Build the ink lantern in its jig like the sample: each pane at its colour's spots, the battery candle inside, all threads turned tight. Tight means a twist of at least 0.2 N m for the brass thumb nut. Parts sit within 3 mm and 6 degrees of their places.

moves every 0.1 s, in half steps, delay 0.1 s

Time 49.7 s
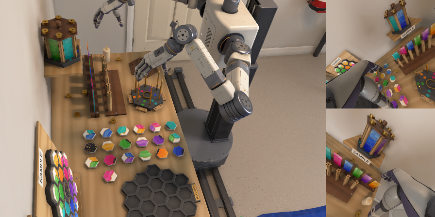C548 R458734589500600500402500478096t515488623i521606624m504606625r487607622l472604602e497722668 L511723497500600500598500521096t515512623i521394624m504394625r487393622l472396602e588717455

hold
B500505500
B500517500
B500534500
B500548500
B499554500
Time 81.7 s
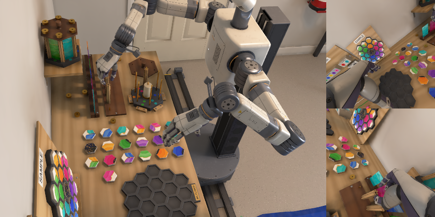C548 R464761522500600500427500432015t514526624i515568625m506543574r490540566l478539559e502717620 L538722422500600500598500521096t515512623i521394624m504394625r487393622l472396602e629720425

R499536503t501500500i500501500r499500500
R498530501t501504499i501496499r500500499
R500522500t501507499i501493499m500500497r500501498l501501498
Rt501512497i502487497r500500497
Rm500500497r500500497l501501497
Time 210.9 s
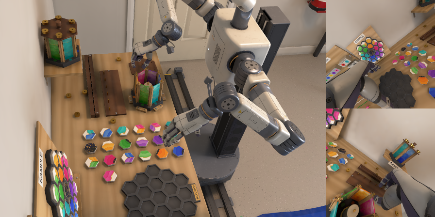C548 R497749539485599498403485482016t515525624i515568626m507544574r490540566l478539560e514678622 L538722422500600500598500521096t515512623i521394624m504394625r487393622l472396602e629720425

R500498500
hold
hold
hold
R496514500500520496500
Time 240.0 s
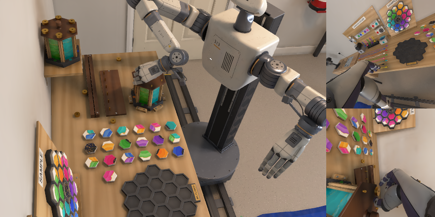C548 R499757524454576546427497432022t515521624i516572625m506544574r490540565l478539559e493685578 L614723402500600500577500564096t515512623i521394624m504394625r487393622l472396602e694720447

R474470504486540492500e515470511
R453482505479556491500e508482514
R438494507475564490500e493506520
R427506511474568493500e483522517
R423514512473570497500e482528514
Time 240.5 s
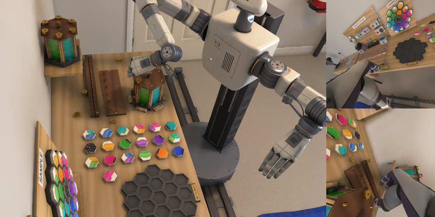C548 R492751524476585547408495461022t515521624i515573625m506544574r490540566l479539560e494681583 L614723402500600500577500564096t515512623i521394624m504394625r487393622l472396602e694720447

R425520512471570503500e482530509
R433526509472570504500e482532505
R435534508473570508500e485534499
R437540509474570510500e485536495
R437544509475570514500e487538488
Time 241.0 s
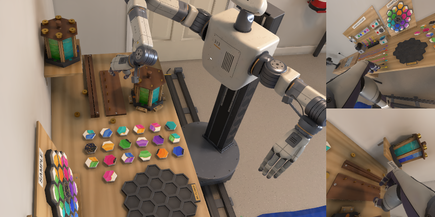C548 R475757526500595532403493522022t515521624i515573625m506544574r490540566l479539560e490689584 L614723402500600500577500564096t515512623i521394624m504394625r487393622l472396602e694720447

R438544507477568518500
R440550506480568521500
R440552506483568524500
R436556506486570525500
R433558504487568527500e498548456
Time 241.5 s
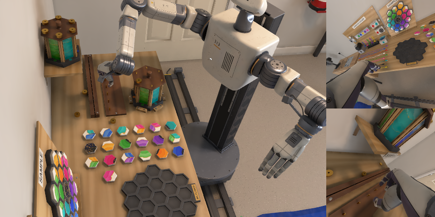C548 R459769528499599513434489574022t515521624i515573625m506544574r490540566l479539560e486699580 L614722402500600500577500564096t515512623i521394624m504394625r487393622l472396602e694720447

R431560503491564527500
R429560504495560526500
R437554503497548520500
R447544501498536516500
R462530502500522511500
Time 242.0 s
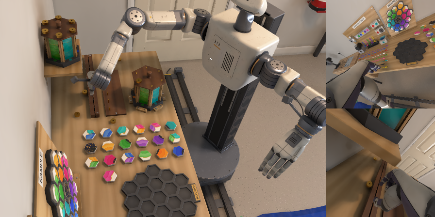C548 R442783528484598511484486598022t515521624i515573625m506544574r490540566l479539560e487714568 L614723402500600500577500564096t515512623i521394624m504394625r487393622l472396602e694720447

R475518503500512506500
R487508501
R496502500499502503500
hold
hold
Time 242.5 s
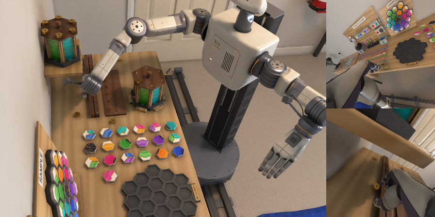C548 R436788529480597513496486599022t515521624i515573625m506544574r490540566l479539560e489720562 L614722402500600500577500564096t515512623i521394624m504394625r487393622l472396602e694720447

R500500500
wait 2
R497508510499494498500
R496516519499488498500
R495522526499486496500
R493522526499486496500
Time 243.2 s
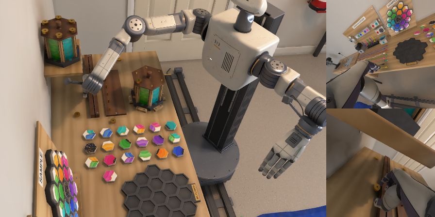C548 R436790531480597511491487599022t515521624i515573625m506544574r490540566l479539560e488720565 L614723402500600500577500564096t515512623i521394624m504394625r487393622l472396602e694720447

R494520524499490498500
R495518521
R497516514498498501500
R498514511t500505500i500494500
Rt500511500i500488500
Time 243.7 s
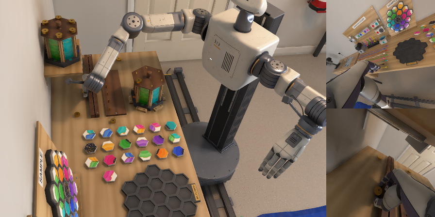C548 R434795536481598509484488598022t515521624i515573625m506544574r490540566l479539560e485720572 L614723402500600500577500564096t515512623i521394624m504394625r487393622l472396602e694720447

R499504503t500501500i500498500
Rt501506499i501495499m500500499r500500499l500500499
Rt501510498i501491497m500500497r500500497l500500497
Rt501512498i501488497
Rm500500497r500500497
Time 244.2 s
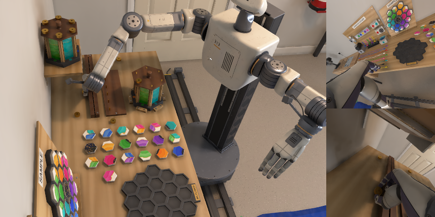C548 R434795536481598509485488598010t515529624i515564625m506544572r490540564l479539558e485720573 L614723402500600500577500564096t515512623i521394624m504394625r487393622l472396602e694720447

Rm500500497r500500497l501501498
R499500498m500500497l501501498
R501494491m500500497r500500497l501501498
R504486481t501508498i501493498m500500497r500500497l500500498
R505478474t501505499i501496499m500500497l500500498
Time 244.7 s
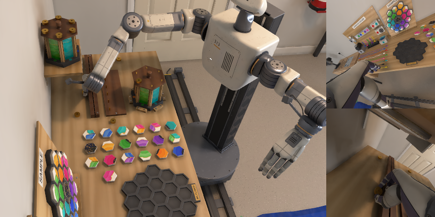C548 R434795535481598509485488598010t515529624i515564625m506544568r490540560l479540555e485720572 L614722402500600500577500564096t515512623i521394624m504394625r487393622l472396602e694720447

R506474472t501503499i501497499m500500497r500501498
R504472471t500503499m500500499l500501499
R506472472500496500500r499501500
R519464478500482500500t500504499i500497500m500500501l500500501
R535454486500466500500
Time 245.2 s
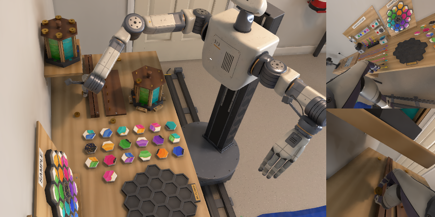C548 R436788529481598509483488598011t515529624i516564625m506544566r490541558l479541553e487719567 L614723402500600500577500564096t515512623i521394624m504394625r487393622l472396602e694720447

R556440500500450500500
R573432511500442500500t501506499i501494499e490422585
R586426518500434500500t501507499i501493498m500501499r500501499l500500499e496420596
R590426521501432497500t501508498i501492498m500501498l500501498e503428597
R593428524501430497500t501509498i501491498r500501498e508440600
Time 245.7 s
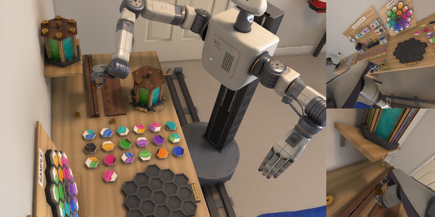C548 R452773529478598499441488579010t515529624i516564625m506544565r490542558l478541553e485702584 L614723402500600500577500564096t515512623i521394624m504394625r487393622l472396602e694720447

R593432524501430497500t501510497i501491497m500500498r500501498e512452598
R597438525499430498500i501490497l500500499e516462597
R599446524500432500500t501511497i501489497e518474592
R599456524500438500500e519482583
R597462525502446499500
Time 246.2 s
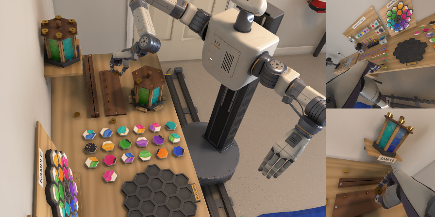C548 R475757535482598487406487533010t515530624i515564625m506545563r490543556l478541551e488691608 L614723402500600500577500564096t515512623i521394624m504394625r487393622l472396602e694720447

R585470521501458497500
R569478516501470497500
R549486511499482498500
R533492507500490500500t501508498i501493498
R517496504t501505499i501496499m500500501l501500500
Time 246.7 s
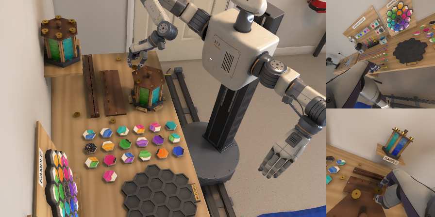C548 R493751539487598483401488505010t515530624i515564625m506545563r490543556l478541551e491689620 L614722402500600500577500564096t515512623i521394624m504394625r487393622l472396602e694720447

R507498502m500500502r500500501l501500501
R500500500501500497500m500500503r500499502l501499502
Rt500505499
hold
hold
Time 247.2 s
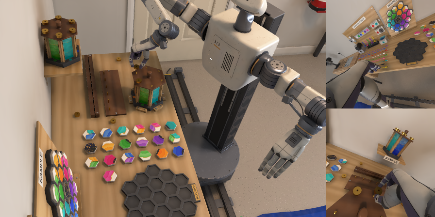C548 R495750540488598484401488503010t515529624i516565625m506544566r490542558l478541553e491689620 L614722402500600500577500564096t515512623i521394624m504394625r487393622l472396602e694720447

R502508499
R506518498
R506524498e497500486
R506522498e497498486
R502514499
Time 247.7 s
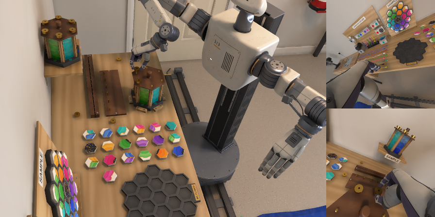C548 R495754539488598484401489503010t514529624i516565625m506544566r490542558l478540553e491689619 L614723402500600500577500564096t515512623i521394624m504394625r487393622l472396602e694720447

R499510503
R497508503
R497506503
R498506501
R498506501
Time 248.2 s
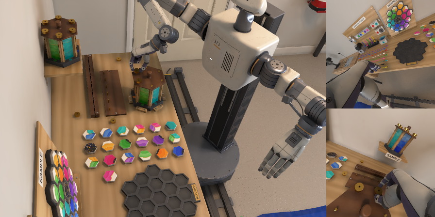C548 R495756540488598483401489503010t514529624i516565625m506544566r490542558l478540553e490690618 L614722402500600500577500564096t515512623i521394624m504394625r487393622l472396602e694720447

R500504500
hold
hold
R500502500
R500504500t501504499i500496499m500500501r500500501
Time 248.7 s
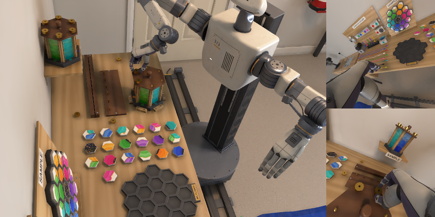C548 R495757540488598484401489503010t514529624i516565625m506544566r490542558l478540553e490691618 L614722402500600500577500564096t515512623i521394624m504394625r487393622l472396602e694720447

Rt500501500i500499500
Rt500499500i500501500m500500499r500500499
Rt500497500i500503500m500500499r500500499
Rt500495500i500505500
Rt501493500i500506500m500500502r500499503l500499502
Rt501495500m500500506r500499504l501498503
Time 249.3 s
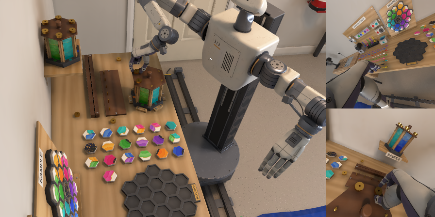C548 R495757540488598484401489503015t514526624i515568625m507544566r490542558l478540553e490691618 L614722402500600500577500564096t515512623i521394624m504394625r487393622l472396602e694720447

Rm500499507l501498503
Rl501499503
Rm500500503r500500502
Rm500500502r500500502
Rr500500502l500500501
R500496500r500500502l500500501
